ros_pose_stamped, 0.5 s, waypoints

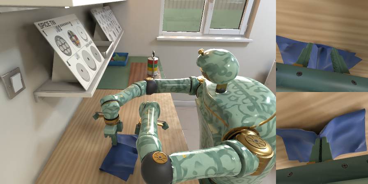R 604 25 61, -7 1 -100, -12 -99 0, 3. L 473 41 57, 13 -3 -99, 12 99 -1, 44. Base. Camera 480 656 676, 3 -88 -47, -100 -4 2
right_pose: {position: {x: 0.6043, y: 0.0251, z: 0.0610}, orientation: {x: -0.998, y: 0.061, z: 0.034, w: 0.004}}
right_gripper: {position: 0.0029}
left_pose: {position: {x: 0.4733, y: 0.0412, z: 0.0572}, orientation: {x: 0.058, y: 0.996, z: -0.009, w: 0.064}}
left_gripper: {position: 0.0445}
base: {forward: 0.0000, left: 0.0000, turn_left: 0.000}

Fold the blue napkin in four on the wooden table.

right_pose: {position: {x: 0.6037, y: 0.0254, z: 0.0623}, orientation: {x: -0.998, y: 0.061, z: 0.034, w: 0.004}}
right_gripper: {position: 0.0018}
left_pose: {position: {x: 0.4758, y: 0.0414, z: 0.0545}, orientation: {x: 0.058, y: 0.996, z: -0.008, w: 0.073}}
left_gripper: {position: 0.0415}
base: {forward: 0.0001, left: 0.0002, turn_left: 0.000}
